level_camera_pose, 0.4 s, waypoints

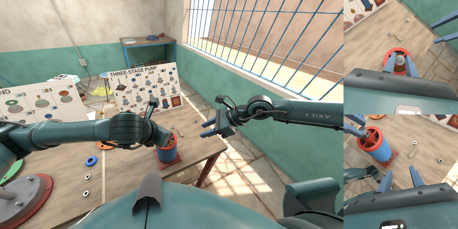R 138 380 309, -60 77 21, 31 -1 95, 46. L -23 354 273, 36 77 53, 82 1 -57, 27. Base. Camera 530, 0 68 73, 100 0 0
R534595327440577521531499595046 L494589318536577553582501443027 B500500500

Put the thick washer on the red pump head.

L494591318536577553582501443018
